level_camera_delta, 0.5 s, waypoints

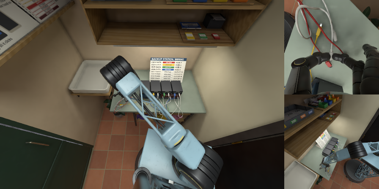R -196 959 585, -3 100 4, -50 -5 87, 3, tips 0 -15 159, 30 102 173, 0 11 161, -30 103 172. Base. Camera 999, 0 83 55, 100 0 0

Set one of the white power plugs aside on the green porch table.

R500493500500500500497t500518488i500497502m500472480r500497502 B500500500
